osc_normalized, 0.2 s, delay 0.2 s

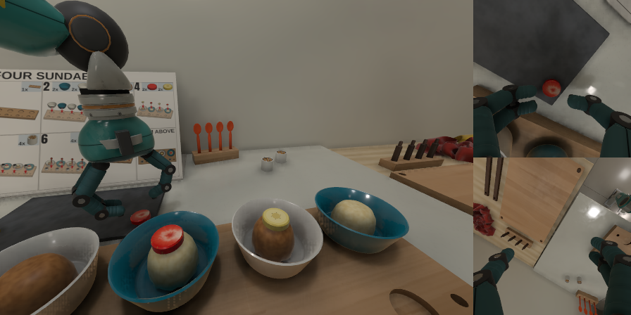R 271 -503 347, 20 -17 -96, -47 85 -25, 112, tips 0 -65 145, 12 64 147, -12 63 147. L 468 88 40, -1 -1 -100, 49 -87 1, 39, tips 0 29 130, 12 -28 131, -12 -27 131. Base. Head -13 22. Camera 199 -21 221, 90 -21 -37, -23 -97 0

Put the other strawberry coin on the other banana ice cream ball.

[0.000, 0.000, 0.000, 0.000, 0.000, 0.000, -0.79, 0.000, 0.000, 0.000, 0.000, 0.000, 0.000, 0.000, 0.000, 0.000, -0.004, 0.002, -0.105, 0.000, 0.001, 0.007, 0.38, 0.000, 0.000, 0.000, 0.000, 0.000, 0.000, 0.000, 0.000, 0.000, 0.000, 0.000, 0.000, 0.000, 0.000]
